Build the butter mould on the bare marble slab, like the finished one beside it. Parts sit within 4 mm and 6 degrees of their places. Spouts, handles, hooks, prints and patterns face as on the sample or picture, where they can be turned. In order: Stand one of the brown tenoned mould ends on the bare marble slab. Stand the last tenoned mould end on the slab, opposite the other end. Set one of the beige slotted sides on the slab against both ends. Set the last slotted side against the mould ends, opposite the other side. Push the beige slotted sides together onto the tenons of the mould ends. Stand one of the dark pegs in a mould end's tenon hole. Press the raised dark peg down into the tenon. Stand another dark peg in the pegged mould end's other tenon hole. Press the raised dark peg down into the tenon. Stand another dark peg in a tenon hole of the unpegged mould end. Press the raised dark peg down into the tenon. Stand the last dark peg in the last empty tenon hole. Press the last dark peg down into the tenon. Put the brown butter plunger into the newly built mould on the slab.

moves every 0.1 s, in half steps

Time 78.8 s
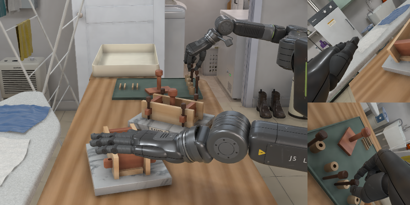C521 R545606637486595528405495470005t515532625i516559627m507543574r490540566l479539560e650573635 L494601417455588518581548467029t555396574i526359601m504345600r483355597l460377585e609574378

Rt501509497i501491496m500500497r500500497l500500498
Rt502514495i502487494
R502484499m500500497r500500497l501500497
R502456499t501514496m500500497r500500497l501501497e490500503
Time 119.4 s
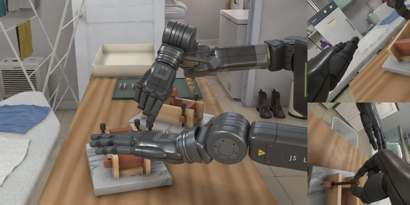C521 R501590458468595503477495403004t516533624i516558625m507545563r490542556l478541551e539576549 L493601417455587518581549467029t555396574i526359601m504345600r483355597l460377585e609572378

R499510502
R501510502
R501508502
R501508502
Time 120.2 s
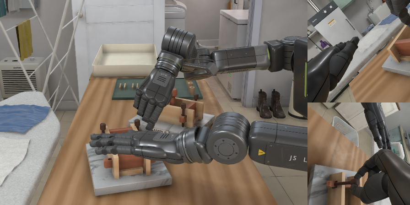C521 R501594458468595503477495403004t515533624i516558625m507545563r490542556l478541551e539579549 L493601417455587518581549467029t555396574i526359601m504345600r483355597l460377585e609572378

hold
R501502502
hold
R501498502
hold
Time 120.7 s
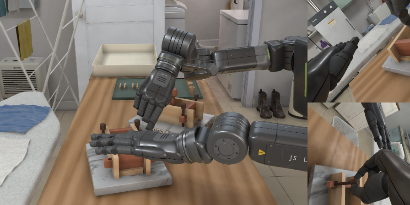C521 R500594458468595503477495403004t515533624i516558625m507545563r490542556l478541551e539579549 L493601417455587518581549467029t555396574i526359601m504345600r483355597l460377585e609572378

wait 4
Rt502511497i502489496r500501499
Rt501505499i501495499
Rt500499500i500501500r500499500
Rr500499500
Rt500498500i500501500
Rt500498500i500502500
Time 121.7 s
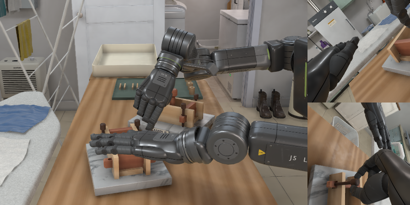C521 R500594458468595503477495403007t515531624i516560626m507545563r490542556l478541551e539579549 L493601417455587518581549467029t555396574i526359601m504345600r483355597l460377585e609572378

Rt500496500i499504500
Rt500492500i499510500m500498503r500498503l500500503
Rt500494500m500498505r500499506l500499503
Rm500499507r500499505l501498506
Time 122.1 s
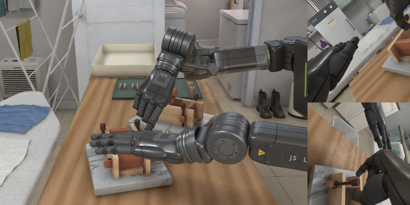C521 R500594458468595503477495403017t515524624i515569626m507543567r490540560l478541554e539579549 L493601417455587518581549467029t555396574i526359601m504345600r483355597l460377585e609572378

Rm500500506
Rm499501506r500500502l500500503
R501496504m500500502r500500502l500500502
R502480506m500500502r500500502l500500502
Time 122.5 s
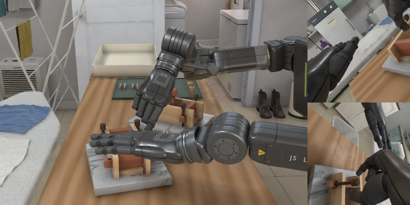C521 R500594458468595503477495403019t515523624i515571626m506543573r490540563l478540558e539579549 L493601417455587518581549467029t555396574i526359601m504345600r483355597l460377585e609572378

R502458508r500500502
R509448531498508501500m500500502r500500502
R515456564494518500500r500500502
R521470598491528497500
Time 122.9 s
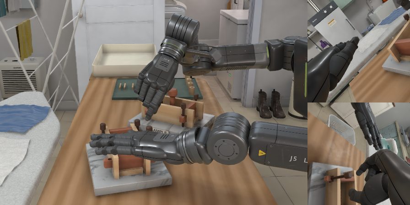C521 R502586465468595503469493405019t515523624i515571626m507543574r490540566l479540559e539576553 L494601417455587518581549467029t555396574i526359601m504345600r483355597l460377585e609572378

R525478616488532495500
R528484619488534495500
R528488621488534495500
R528490621488534495500
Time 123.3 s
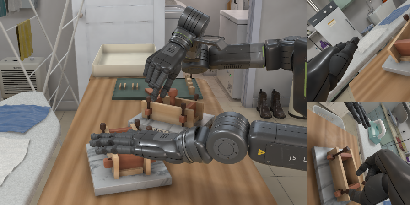C521 R507583488471596501449486415019t515523624i515571626m507543574r490540566l479540559e540579573 L493601417455587518581549467029t555396574i526359601m504345600r483355597l460377585e609572378

R528492621488534495500e528510604
R528492621488534495500e536506604
R528494621488534495500
R529494623488534495500
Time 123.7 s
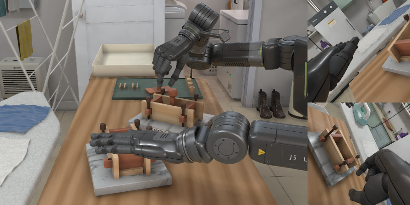C521 R513582511474596499431480431019t515523624i515571626m507543574r490540566l479540559e547581593 L493601418455587518581549467029t555396574i526359601m504345600r483355597l460377585e609572378

R528498621488534495500
R526496620488534495500
R526496620488534495500
R528496619488534495500
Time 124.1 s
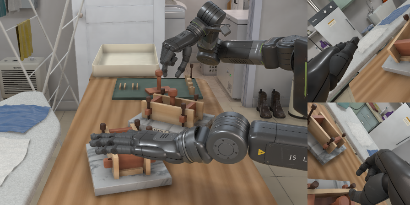C521 R518581535476597496416477450019t515523624i515571626m507543574r490540566l479540559e560582613 L493601418455587518581549467029t555396574i526359601m504345600r483355597l460377585e609572378

R530496618489534497500
R528496619491532497500
R528498619490532495500
R528498619488534495500
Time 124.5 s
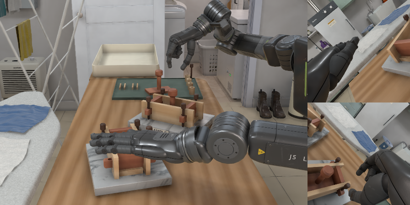C521 R523581558477597494407477472019t515523624i515571626m507543574r490540566l479540559e583576631 L493601418455587518581549467029t555396574i526359601m504345600r483355597l460377585e609572378

R530498618488534495500e673412560
R530496618489534497500
R528498621487534498500
R528500621489534497500
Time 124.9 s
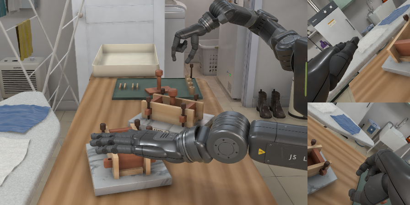C521 R528581581478597491403477496019t515523624i515571626m507543574r490540566l479540559e616559639 L494601418455587518581549467029t555396574i526359601m504345600r483355597l460377585e609572378

R528500621488534495500
R528500619488534495500
R528502619489534497500e588492481
R528506619489534497500
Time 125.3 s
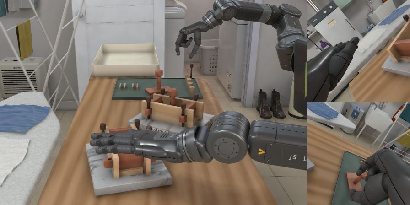C521 R534582605478597488404480520019t515523624i515571626m507543574r490540566l479540559e638553636 L494601418455587518581549467029t555396574i526359601m504345600r483355597l460377585e609572378

R527506617489534497500
R528508619488534495500
R529510617488534495500
R529512617488534495500
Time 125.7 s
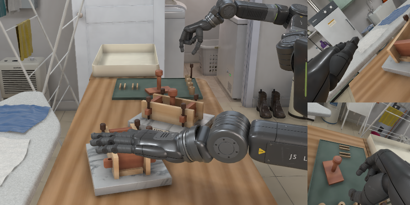C521 R539584628477596484411486543019t515523624i515571626m507543574r490540566l479540559e649553633 L494601418455587518581549467029t555396574i526359601m504345600r483355597l460377585e609572378

R527516615489534497500
R526520613491532497500e515508495
R524526608491532497500
R522532594491528497500
